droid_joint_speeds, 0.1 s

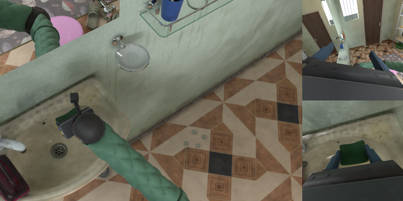R joints 45 29 -47 119 -134 83 19, 736 5 947, 46 45 -77, 70 -71 0, 71. L joints 92 50 -35 144 -109 64 30, 467 75 1486, 64 -77 -7, -72 -56 -42, 110. Torso joints 649. Camera 198 -239 2083, 50 -1 -87, 14 -99 9

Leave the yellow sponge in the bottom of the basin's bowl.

[-0.06, -0.09, -0.28, 0.03, -0.07, 0.36, 0.20, 0.36, 0.01, -0.01, 0.00, 0.00, 0.00, 0.01, 0.00, 0.00, 0.000]
